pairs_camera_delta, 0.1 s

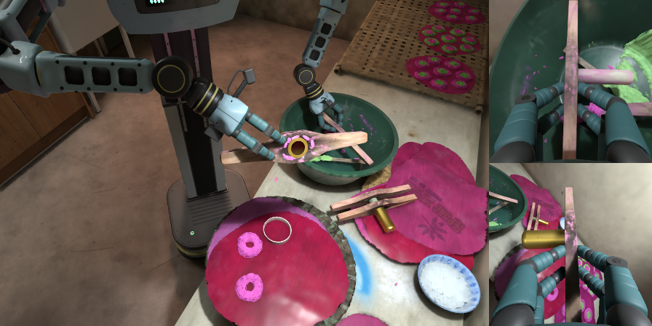R 53 -35 601, 80 52 31, 19 27 -94, 10, tips 18 -12 130, 19 14 130, -19 15 130, -19 -12 130. L 326 -137 1122, 57 73 38, -80 60 5, 10, tips 19 14 129, 19 -13 130, -19 -13 130, -19 14 130. Camera 917, -1 -63 -78

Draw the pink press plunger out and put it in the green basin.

R: position x=+0 y=+0 z=-1 rotation rx=+0.0 ry=+0.2 rz=-0.1 grip=-10 thumb thumb_x=+0 thumb_y=+35 thumb_z=-23 index index_x=+0 index_y=-50 index_z=-58 middle middle_x=+0 middle_y=-50 middle_z=-52 ring ring_x=+0 ring_y=+47 ring_z=-43 | L: position x=-1 y=+12 z=+13 rotation rx=+0.0 ry=+0.4 rz=-0.1 grip=-10 thumb thumb_x=+0 thumb_y=-34 thumb_z=-22 index index_x=+0 index_y=+48 index_z=-52 middle middle_x=+0 middle_y=+49 middle_z=-53 ring ring_x=+0 ring_y=-49 ring_z=-48
